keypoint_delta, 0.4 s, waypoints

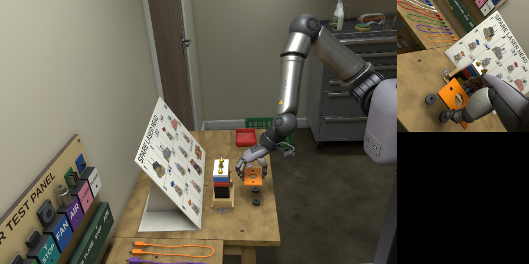R 112 641 818, 0 100 0, -100 0 4, 50, tips 13 8 105, 18 71 106, 3 70 105, -10 69 102. Base. Camera 734, -5 49 87, 100 10 0

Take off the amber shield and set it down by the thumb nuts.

R510565499484500499514500498t500512499i500494500m500497499r500497500 B500500500
